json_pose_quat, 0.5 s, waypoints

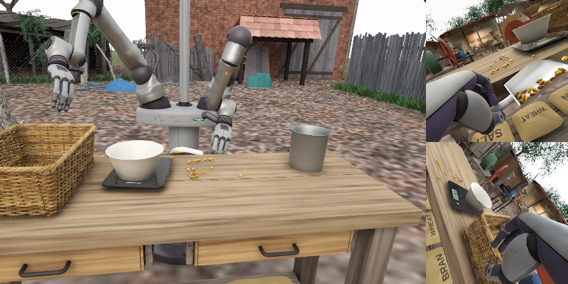R 561 -391 917, 35 -12 -93, 77 60 21, 32, tips 17 27 137, 25 76 138, 6 76 138, -14 77 133. L 495 131 712, 28 -26 -92, -96 -7 -28, 5, tips 19 -47 135, 24 -66 113, 6 -70 139, -11 -37 113. Camera 1569 58 1139, -95 6 -32, 5 100 4
{"right": {"position": [0.561, -0.391, 0.917], "rotation": [0.187, 0.447, 0.875, 0.025], "gripper": 0.032, "thumb": [0.017, 0.027, 0.137], "index": [0.025, 0.076, 0.138], "middle": [0.006, 0.076, 0.138], "ring": [-0.014, 0.077, 0.133]}, "left": {"position": [0.495, 0.131, 0.712], "rotation": [0.005, -0.704, 0.682, -0.197], "gripper": 0.005, "thumb": [0.019, -0.047, 0.135], "index": [0.024, -0.066, 0.113], "middle": [0.006, -0.070, 0.139], "ring": [-0.011, -0.037, 0.113]}}

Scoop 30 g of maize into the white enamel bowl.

{"right": {"gripper": 0.033, "middle": [0.005, 0.077, 0.138]}, "left": {"position": [0.497, 0.131, 0.699], "rotation": [0.009, -0.704, 0.683, -0.193], "gripper": 0.000, "thumb": [0.019, -0.071, 0.122], "index": [0.024, -0.064, 0.114], "middle": [0.005, -0.057, 0.134], "ring": [-0.011, -0.039, 0.117]}}
